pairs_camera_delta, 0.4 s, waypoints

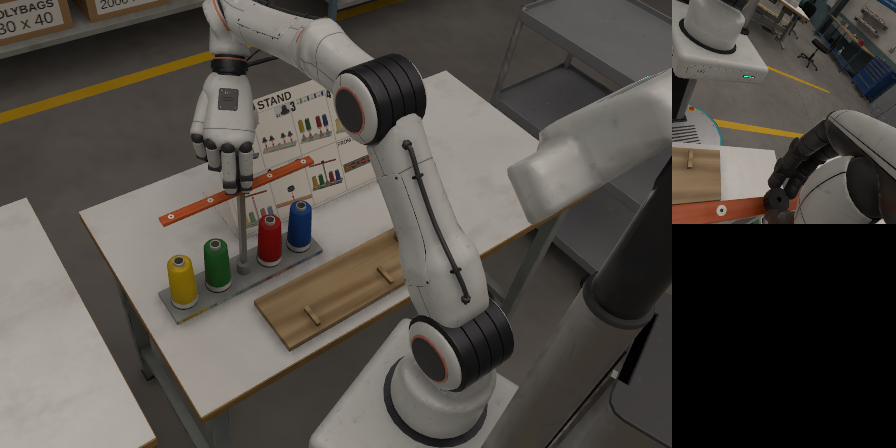R -182 -88 1179, -9 70 71, 2 71 -70, 22, tips 20 44 176, 34 87 178, 9 87 177, -14 61 79, -31 59 72. Base. Camera 1890, 8 -67 -74

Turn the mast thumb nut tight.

position x=+2 y=-1 z=+0 rotation rx=+1.5 ry=-12.5 rz=-14.0 grip=+6 thumb thumb_x=+0 thumb_y=-4 thumb_z=+0 index index_x=+0 index_y=+2 index_z=+0 middle middle_x=+0 middle_y=+2 middle_z=+0 ring ring_x=+0 ring_y=+0 ring_z=+0 little little_x=+1 little_y=-1 little_z=+0 | base forward=+0 left=+0 turn_left=+0.0
